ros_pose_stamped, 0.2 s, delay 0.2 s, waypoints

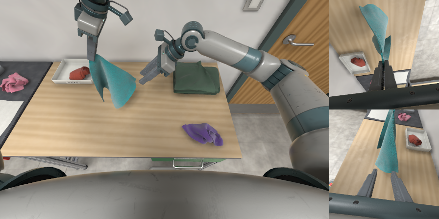R 539 95 1072, 0 70 -71, 100 -1 0, 40. L 540 269 1180, 0 47 -89, -100 0 1, 4. Base. Head 0 60. Camera 123 0 1510, 50 0 -87, 0 -100 0
right_pose: {position: {x: 0.5387, y: 0.0952, z: 1.0715}, orientation: {x: -0.656, y: -0.652, z: -0.270, w: 0.269}}
right_gripper: {position: 0.0403}
left_pose: {position: {x: 0.5397, y: 0.2689, z: 1.1801}, orientation: {x: -0.685, y: 0.688, z: 0.171, w: 0.168}}
left_gripper: {position: 0.0040}
base: {forward: 0.0000, left: 0.0000, turn_left: 0.000}
head: {pan: 0.001, tilt: 1.045}

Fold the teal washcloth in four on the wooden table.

right_pose: {position: {x: 0.5394, y: 0.0793, z: 1.0771}, orientation: {x: -0.656, y: -0.651, z: -0.271, w: 0.269}}
right_gripper: {position: 0.0523}
left_pose: {position: {x: 0.5399, y: 0.2689, z: 1.1805}, orientation: {x: -0.685, y: 0.689, z: 0.170, w: 0.168}}
left_gripper: {position: 0.0063}
base: {forward: 0.0000, left: 0.0001, turn_left: 0.000}
head: {pan: 0.001, tilt: 1.038}
